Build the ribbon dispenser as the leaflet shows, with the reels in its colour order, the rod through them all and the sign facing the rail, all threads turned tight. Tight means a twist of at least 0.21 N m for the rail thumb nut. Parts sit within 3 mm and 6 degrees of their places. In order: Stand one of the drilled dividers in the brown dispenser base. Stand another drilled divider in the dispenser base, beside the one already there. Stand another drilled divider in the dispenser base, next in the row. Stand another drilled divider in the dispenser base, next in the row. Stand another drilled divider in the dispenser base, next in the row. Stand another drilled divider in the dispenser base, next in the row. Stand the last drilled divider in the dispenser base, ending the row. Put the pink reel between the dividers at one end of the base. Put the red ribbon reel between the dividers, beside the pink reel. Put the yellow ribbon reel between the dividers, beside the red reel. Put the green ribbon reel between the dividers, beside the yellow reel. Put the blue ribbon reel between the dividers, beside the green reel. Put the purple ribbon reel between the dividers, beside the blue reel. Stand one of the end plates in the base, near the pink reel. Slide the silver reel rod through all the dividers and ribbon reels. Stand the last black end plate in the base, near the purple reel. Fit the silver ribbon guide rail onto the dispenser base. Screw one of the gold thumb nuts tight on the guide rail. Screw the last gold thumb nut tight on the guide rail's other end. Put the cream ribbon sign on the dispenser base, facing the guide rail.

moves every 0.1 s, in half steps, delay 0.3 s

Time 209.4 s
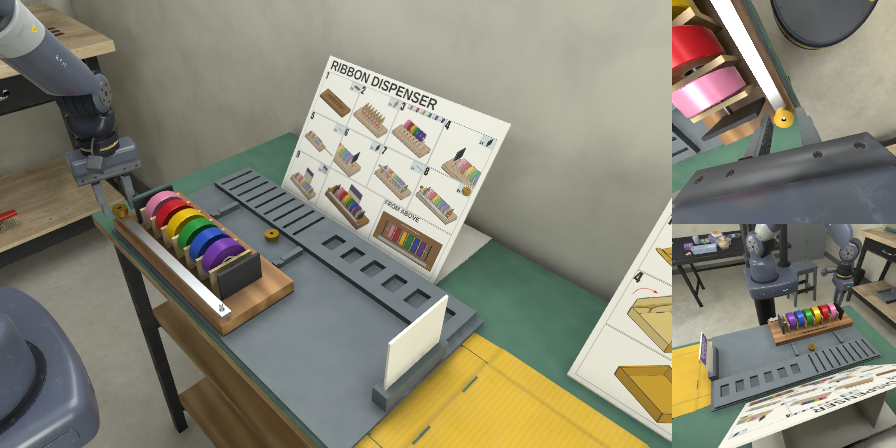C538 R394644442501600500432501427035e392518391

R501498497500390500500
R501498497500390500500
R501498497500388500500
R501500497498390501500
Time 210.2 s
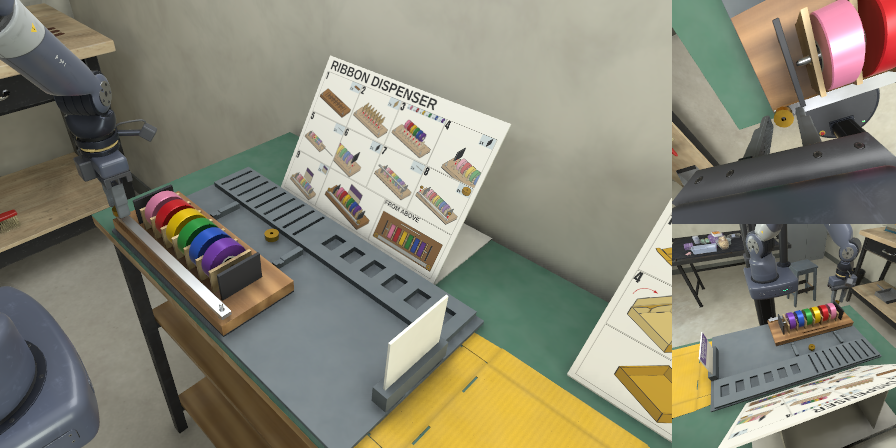C538 R394644442500600500580500440035e392518391

R501500497500388500500
R501498497500390500500
R499498498500390500500
R501498497500390500500
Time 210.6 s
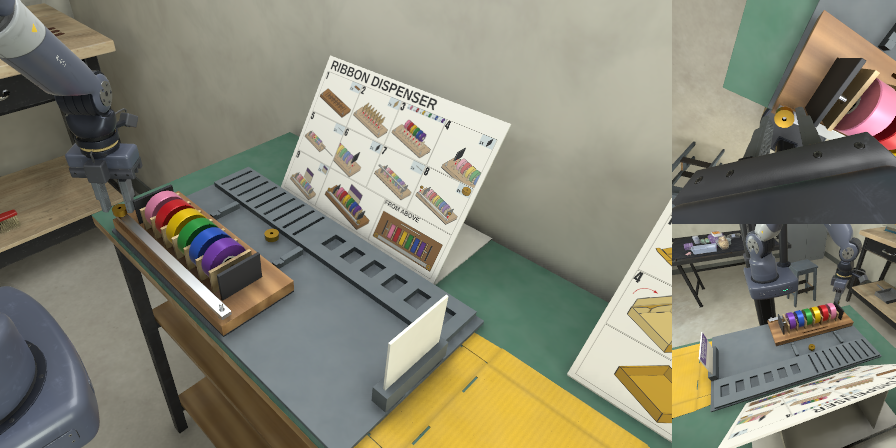C538 R394644442500600501598500519035e392518391

R501500497502388499500
R501502497502390499500
R501504497499398498500
R500502500499436498500
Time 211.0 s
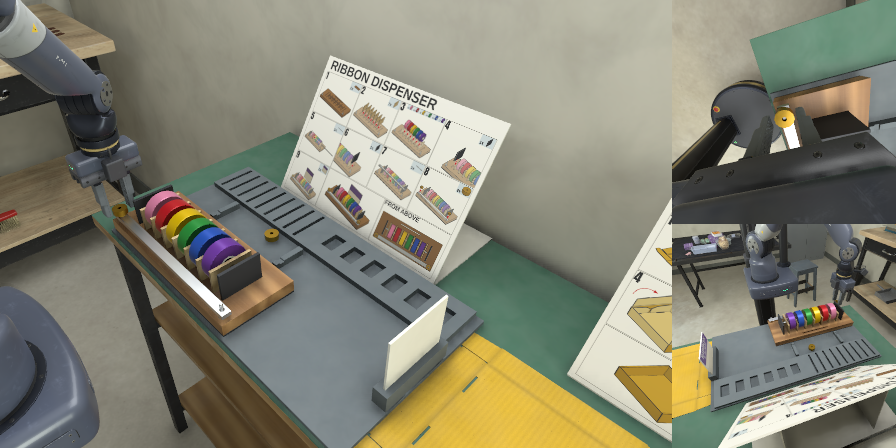C538 R394644442500600500552500586035e392518391

R500500500500478500500
hold
hold
R501498497500502500478
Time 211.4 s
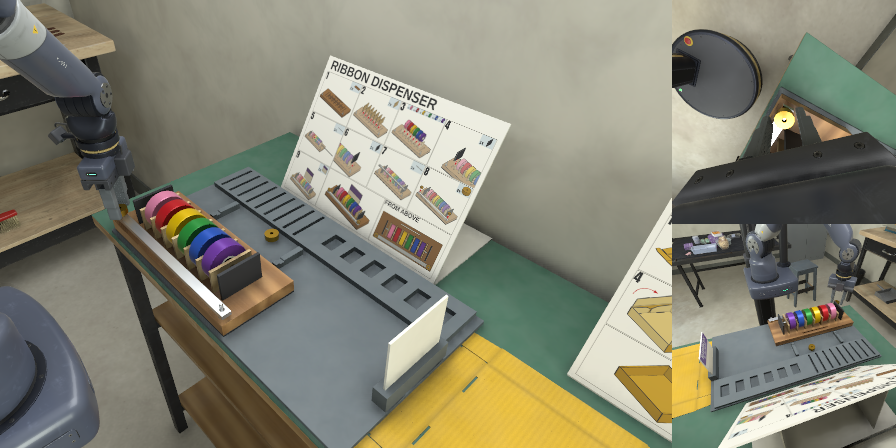C538 R393644442501600500495500600035e392519391

hold
hold
hold
R499498498500506500500
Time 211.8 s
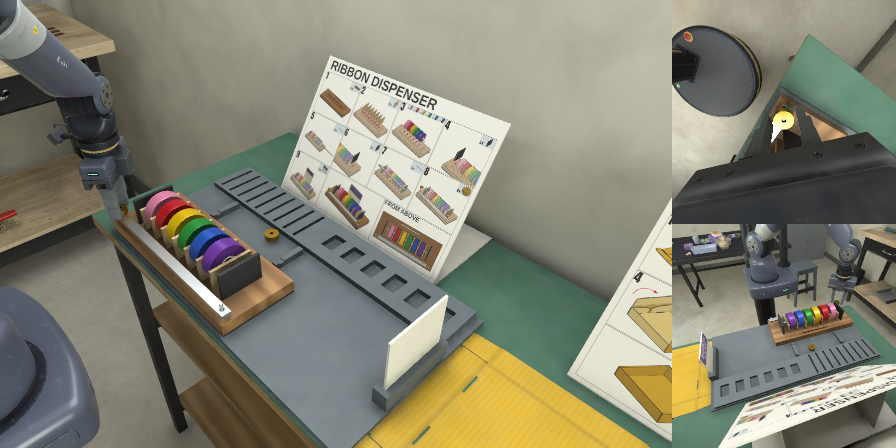C538 R394644442500600500495500600028e392519391

R499498498502542499500
R499498498502582499500
R501498497501600502500
R501498497501602502500
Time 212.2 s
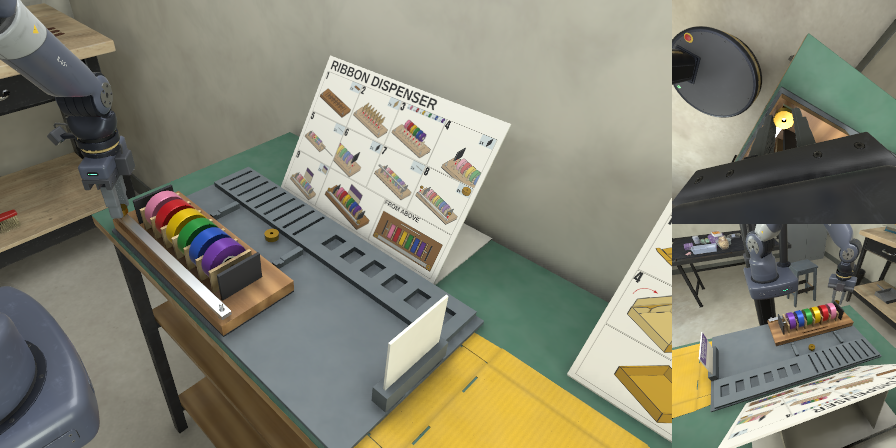C538 R394644442501600500501500600026e392518391

R501498497500604500500
R501498497500604500500
R501498497500604500500
R499498498500602500500
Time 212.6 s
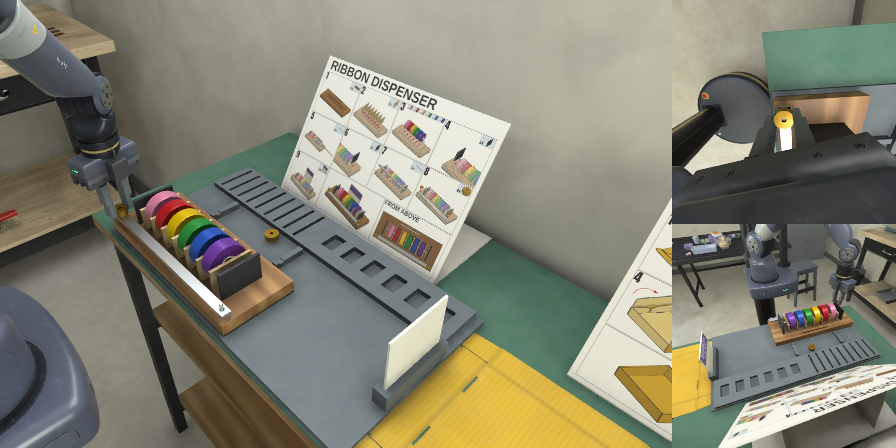C538 R394644442500600501568499573025e392518391

R499498498501604502500
R499498498501604502500
R501498497501602502500
R501498497501602502500
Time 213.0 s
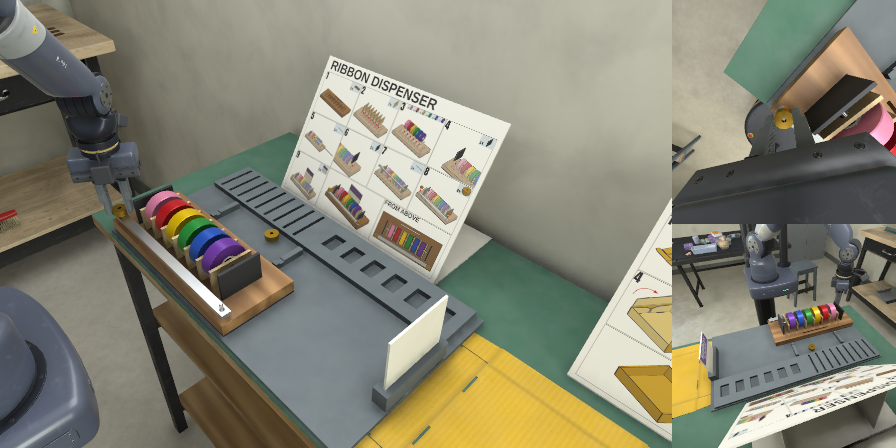C538 R394644442501600500600499503025e392518391

R501498497501604502500
R501498497500596500500
R499498498500560500500
hold
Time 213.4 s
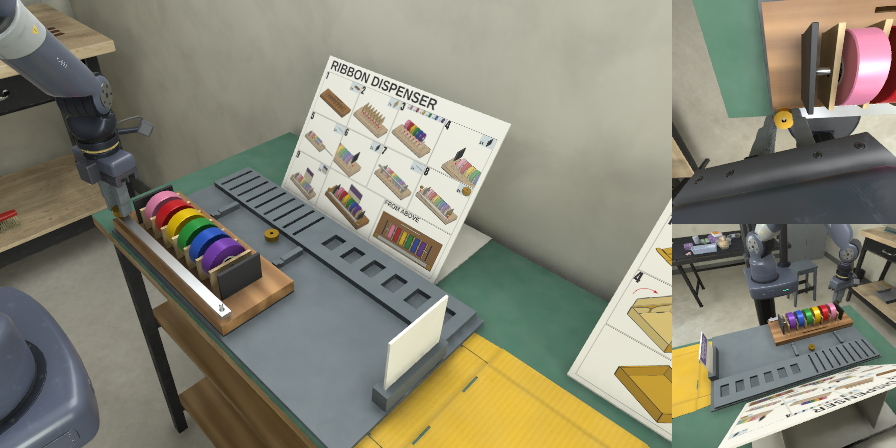C538 R394644442500600500573500432025e392519391

hold
hold
hold
hold
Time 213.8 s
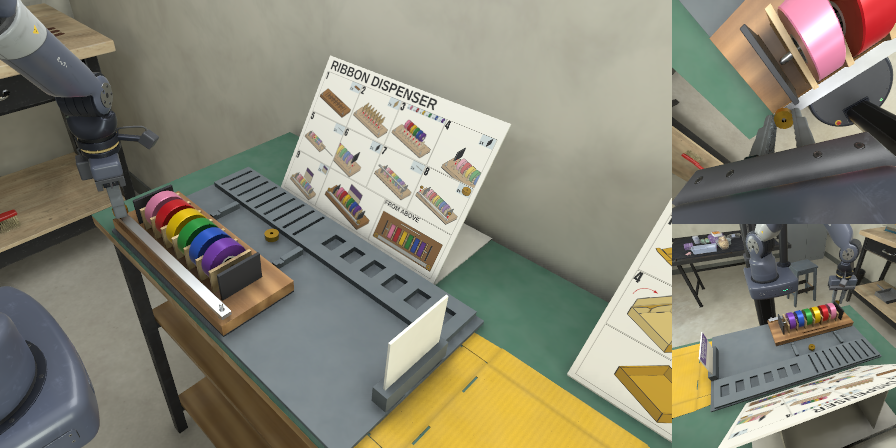C538 R394644442500600500544500410025e392519391

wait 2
R499498498502524499500
R499498498502546499500
R499498498501554502500
R499498498501556502500
R499498498500556500500
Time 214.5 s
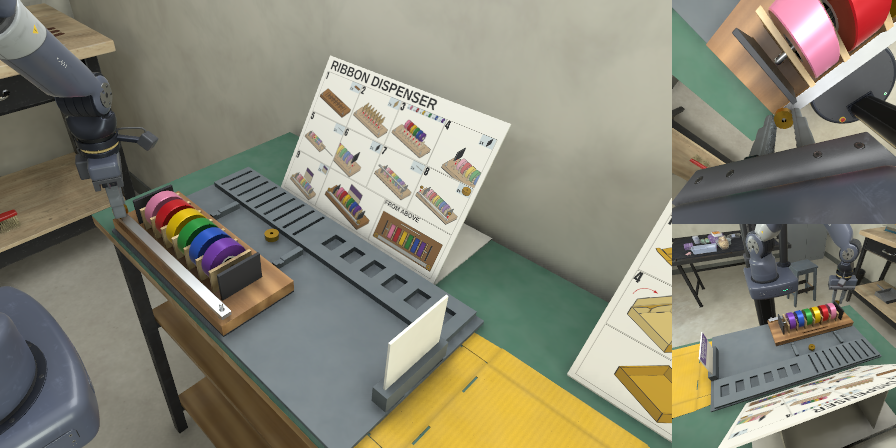C538 R394644442501600500529500404025e392519391

R499498498500556500500
R499498498500556500500
R499498498503554501500
R499498498503536501500
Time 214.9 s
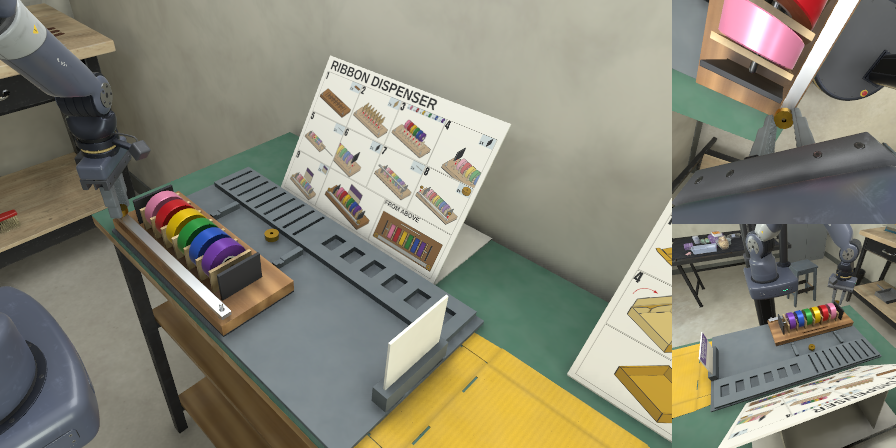C538 R394644442501600500488500401025e392519391

R501496497500514500500
hold
hold
R500498496500522500500
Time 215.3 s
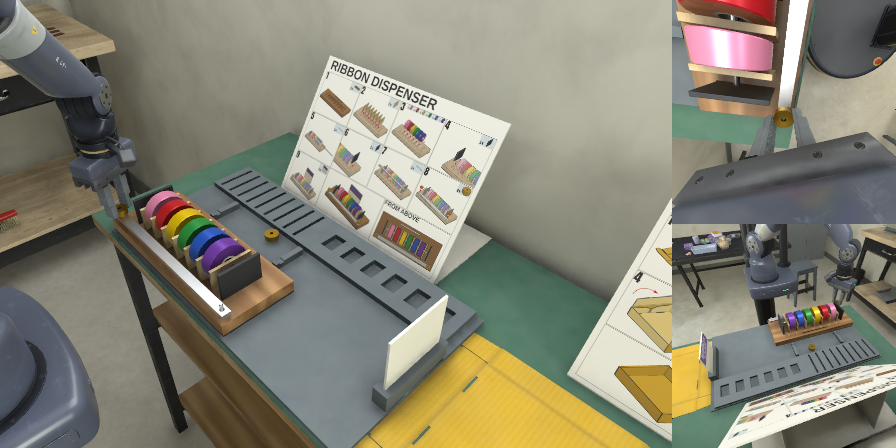C538 R393644442500600501463501407026e392518391

R500498496500544500500
R500498496500552500500
R500498496500550500500
R500498496500530500500
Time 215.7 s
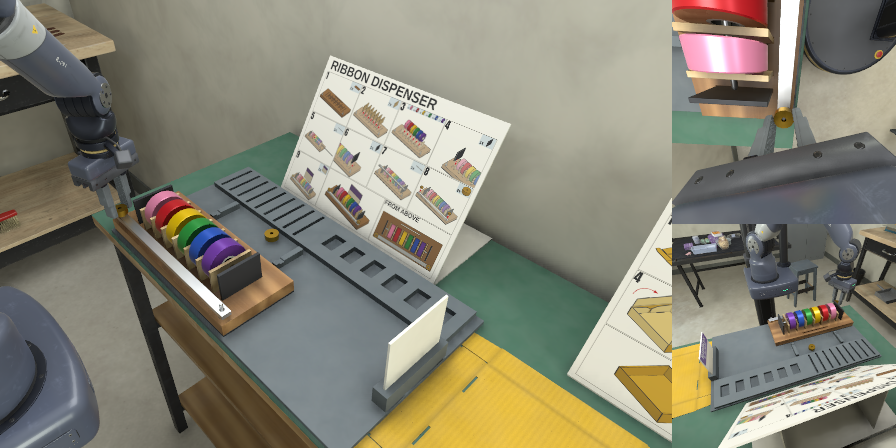C538 R393644442500600501454501411027e392518391

hold
hold
R499498496498502501510
R499498496498502501506
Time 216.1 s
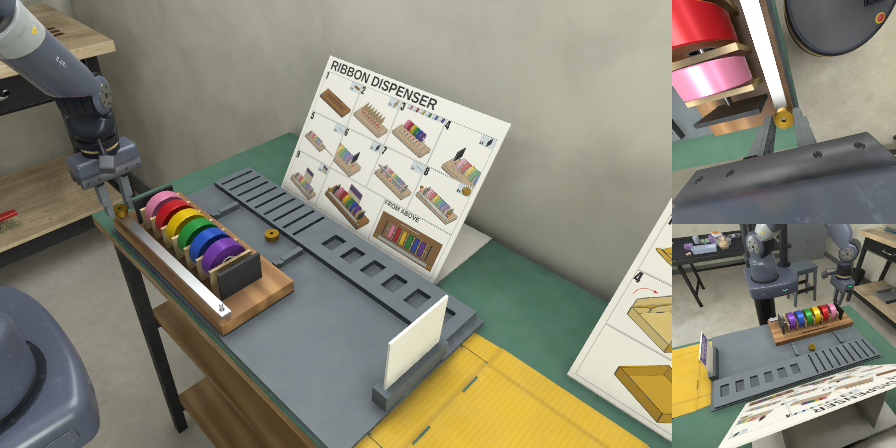C538 R394644442501600501431501428027e392518391

R499498498500500500500
R502498499
R501494497
R501470497500498500500
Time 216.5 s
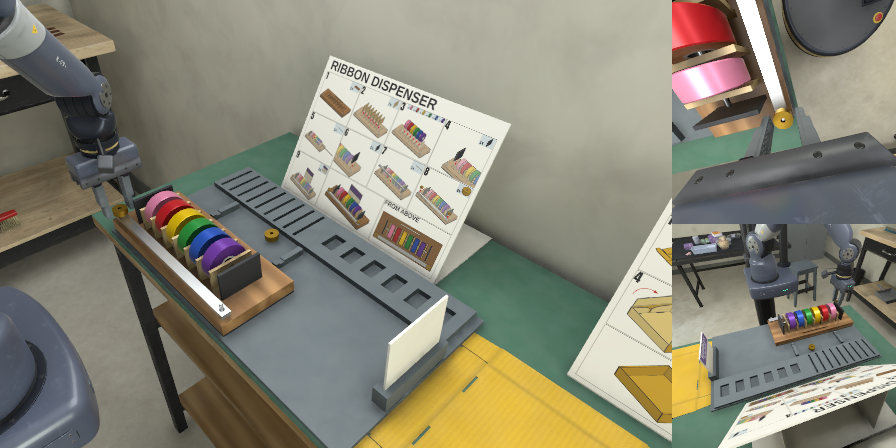C538 R393644442500600500430501428033e392518391

R508446497500494500500
R537434497500482500500
R570440493500468500503
R595458491500450500500
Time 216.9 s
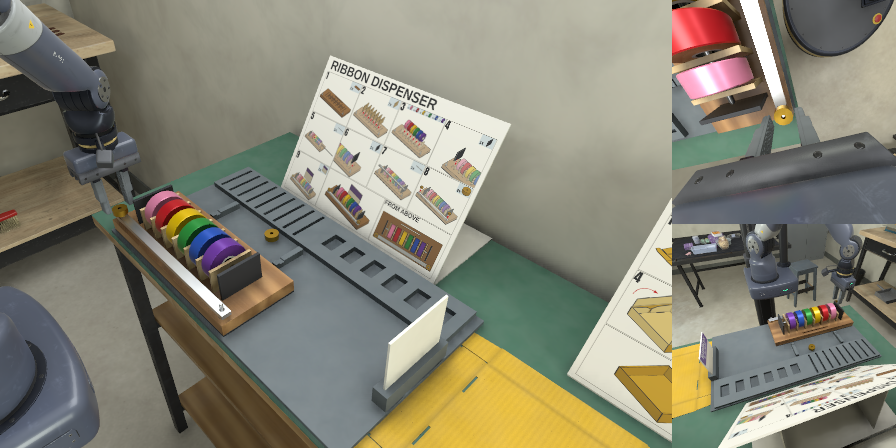C538 R394638442501600501432501427033e392515387

R605480491498434501500
R610496492498416501500
R609506490500404500500
R607510488500398500500
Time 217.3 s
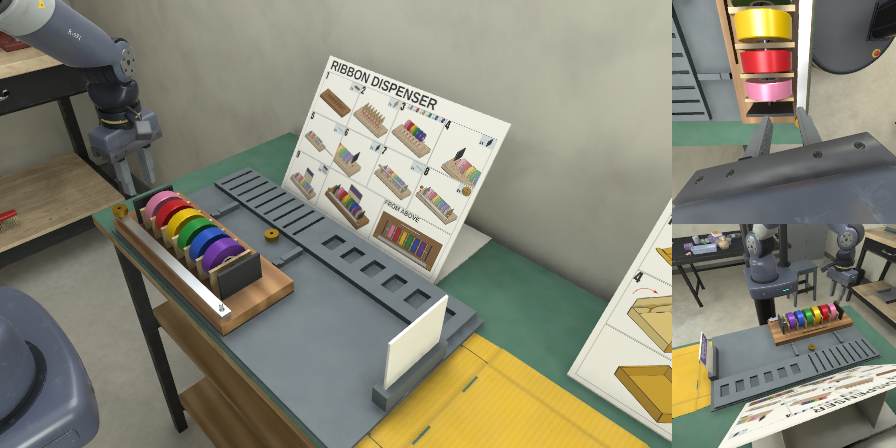C538 R413629441500600500462500407036e400512381

R603516490499396498500
R605522489499400498500
R607528488499410498500
R605534489500426500500
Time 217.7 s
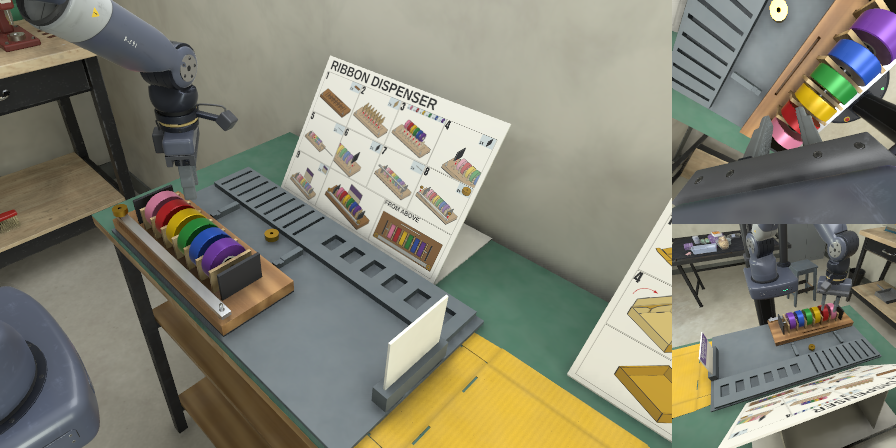C538 R436631439500600500536500407036e411516383

R597540490500444500500
R574542492499464498500
R549540495501478497500
R523530498501488497500
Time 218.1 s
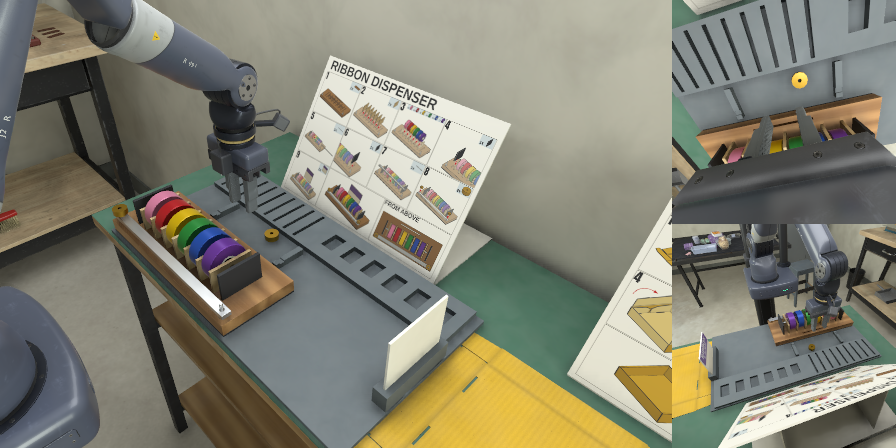C538 R459639438500600499580500440036e425524386

R506520498
R499512498
hold
R499500498
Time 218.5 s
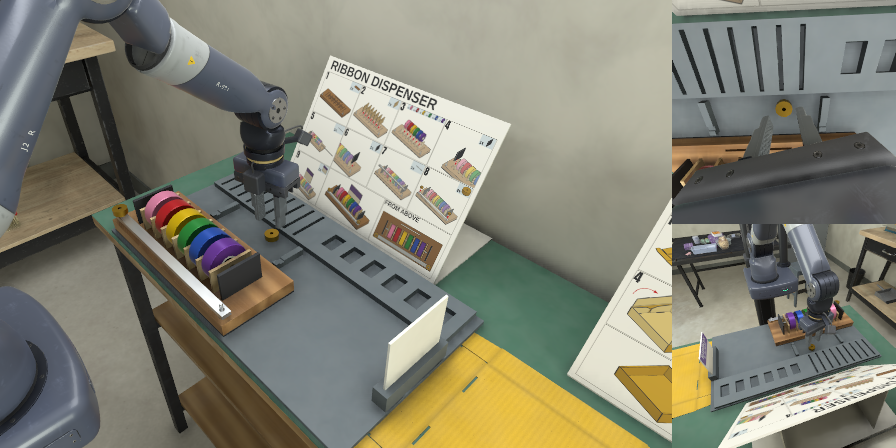C538 R466646437501600499586499449036e430529389

hold
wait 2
R499514496
R499528496
R499530498
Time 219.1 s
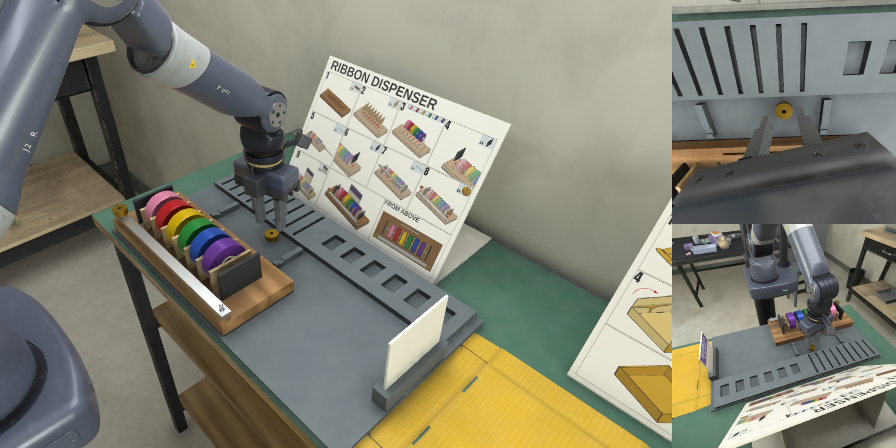C538 R466647438501600499586499449036e430529389

R499524498
R499516498
R499510498
hold
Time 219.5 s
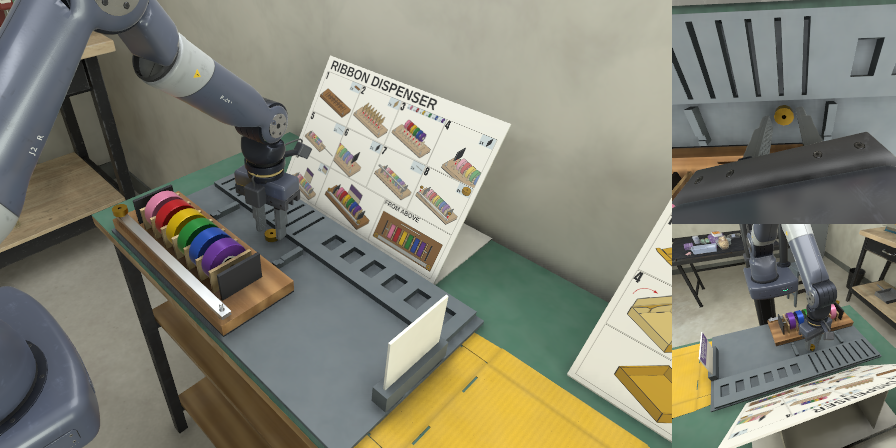C538 R466653437501600499586499449036e432532391

R499500498
R499498498501500502481
hold
hold
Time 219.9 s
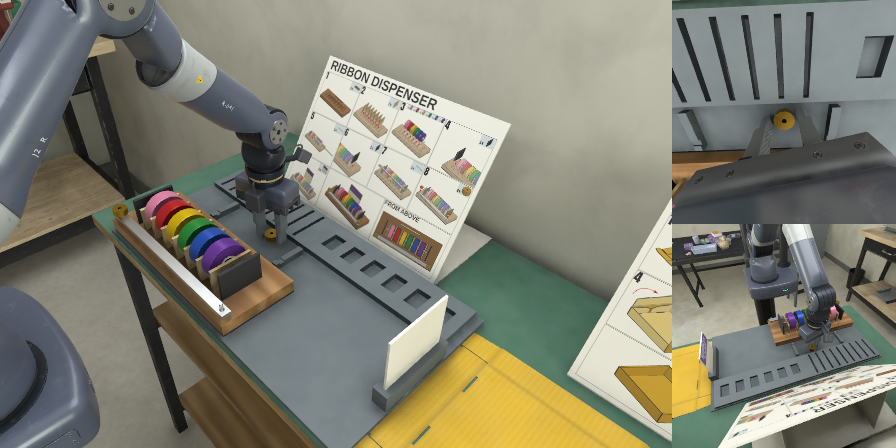C538 R466655437501600499586499449036e432533392

hold
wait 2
R499472498
R498442494502496499500
R494422477502478499500
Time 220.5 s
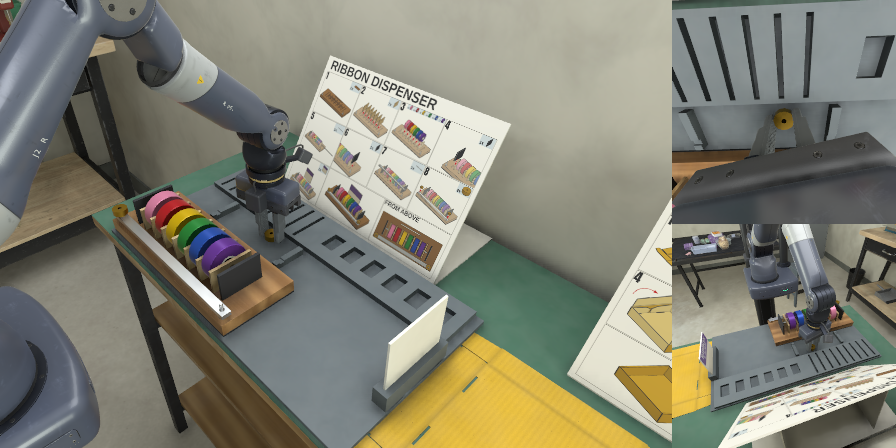C538 R466654437500600500586500449025e432533392

R490416455500454500500
R485428437498430501500
R483446425497410499500
R481464426497402499500
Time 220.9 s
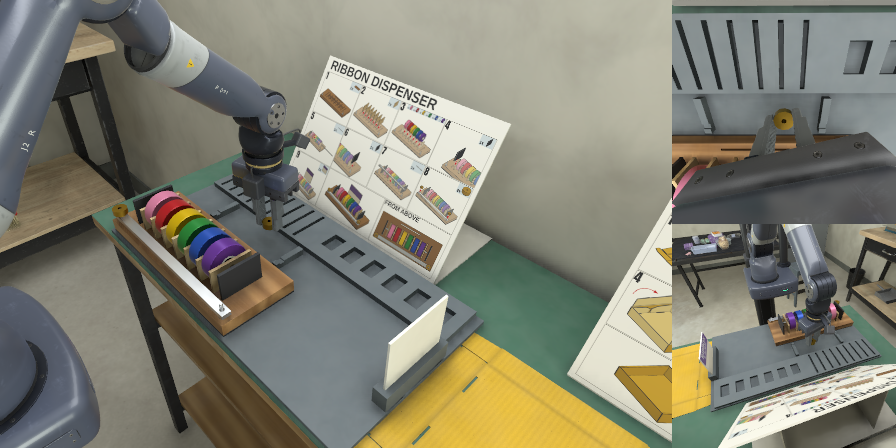C538 R465642434501600501592500460025e427523383

R483474432498402501500
R485482437498400501500
R486486439500398500500
R485488442500398500500
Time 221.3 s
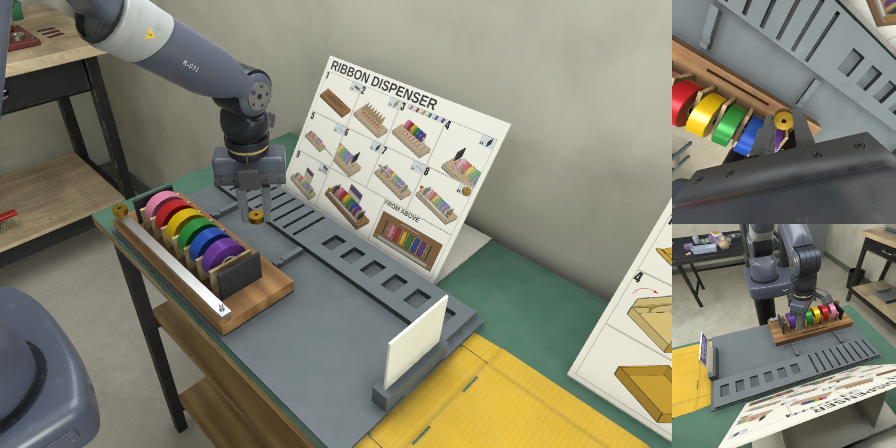C538 R461631419501600500597499526025e421513372

R486492439498398501500
R483496432498398501500
R481502424500400500500
R478514417500410500500
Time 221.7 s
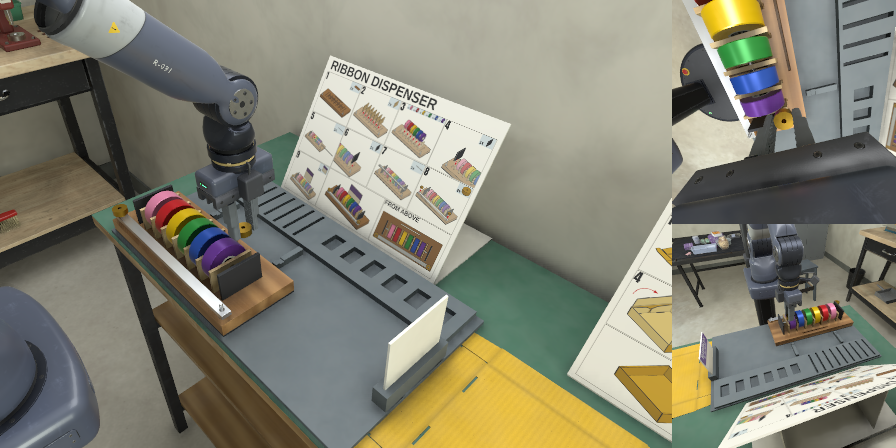C538 R458629406501600500552499586025e417508363

R480528416498422501500
R486538439498444501500
R492540467500466500500
R495532487499484498500
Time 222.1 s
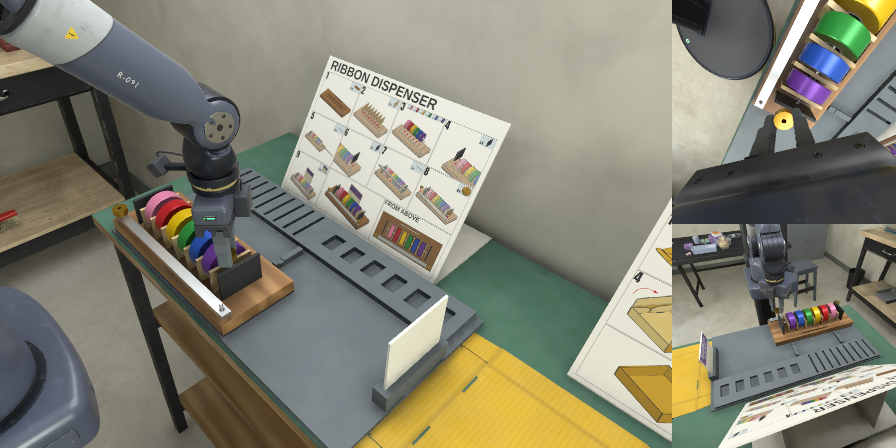C538 R455630391501600501491499600025e415506357

R499520496
R500510500
R500506500
hold
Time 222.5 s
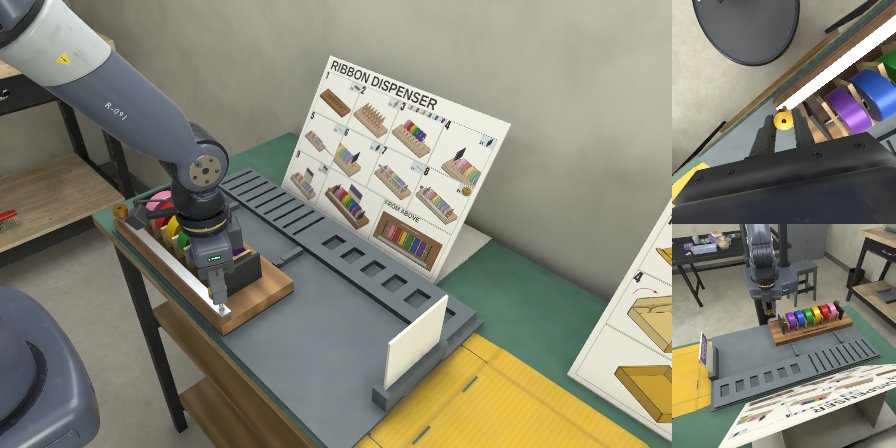C538 R453639382501600500462500592025e419507357

hold
hold
hold
hold
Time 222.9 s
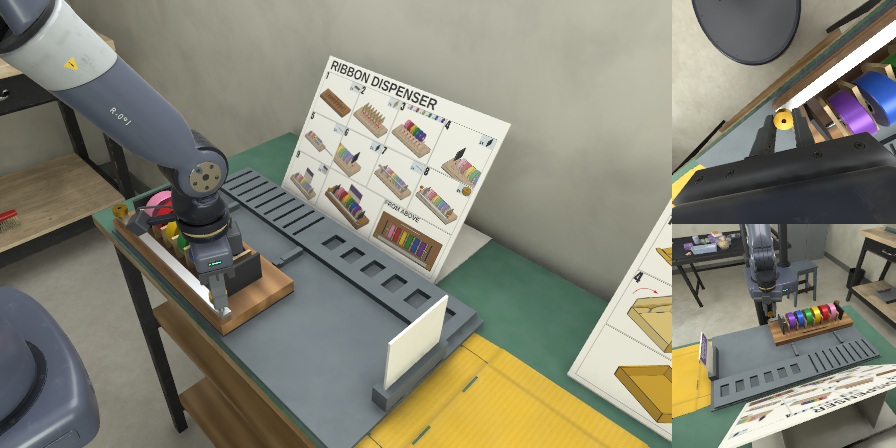C538 R453640383501600500462500592025e420508358

hold
R500500500
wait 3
R501506497501498502500
R501512497
R502514499
R500512500
R500510500
R499510498
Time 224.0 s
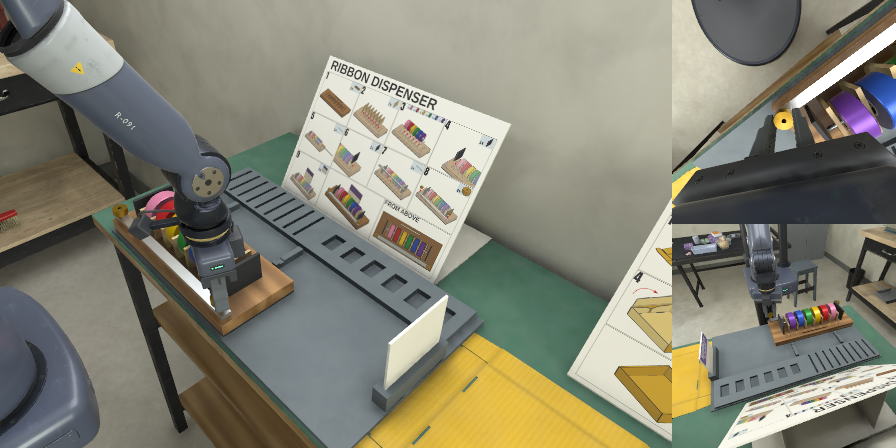C538 R453642383500600500461500592025e422509359

hold
hold
R499502498500550500500
R499502498502600499500
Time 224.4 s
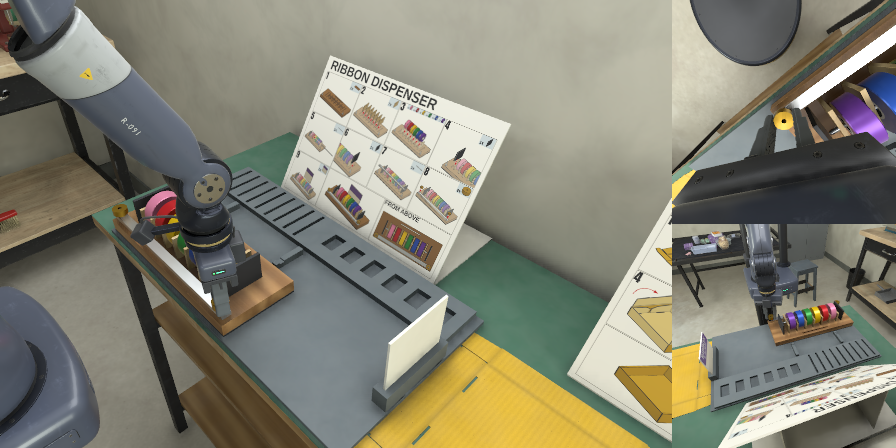C538 R453644383501600500461500592025e424510360

R499502498502618499500
R499502498501620502500
R499502498501620502500
R499502498501622502500
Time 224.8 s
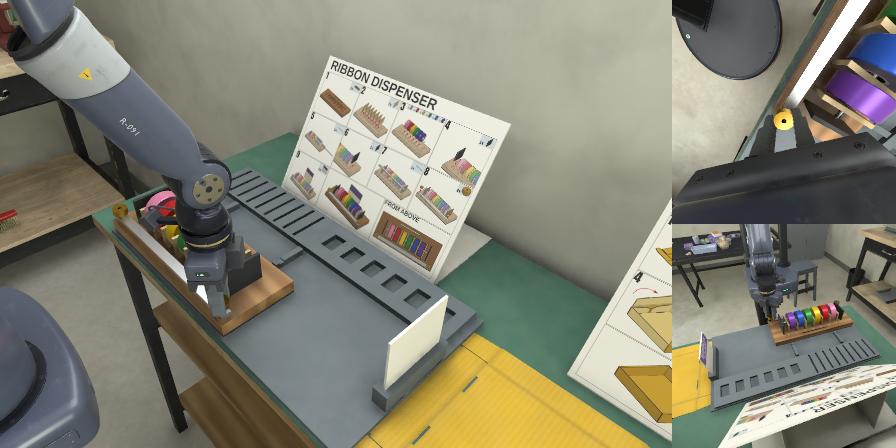C538 R453644383501600501518499598025e424510360

R499502498500620500500
R499502498500622500500
R499502498501620502500
R499502498501620502500
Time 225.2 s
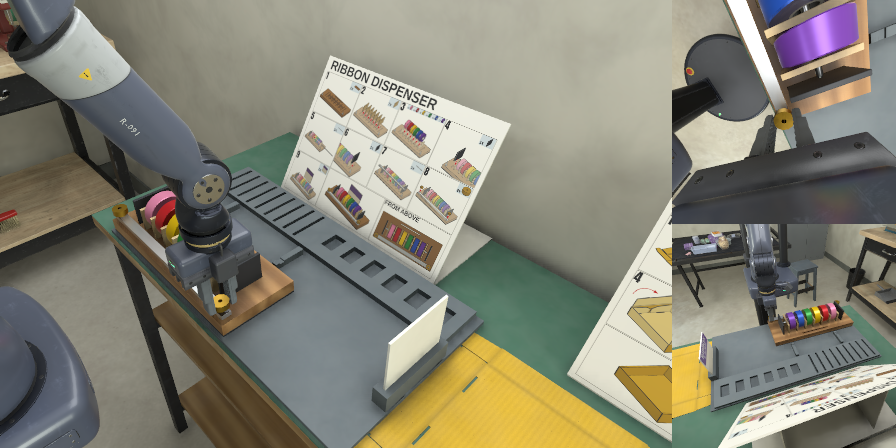C538 R453644383501600500588499547025e424510360

R499502498501620502500
R499502498501620502500
R499502498501620502500
R499502498500620500500
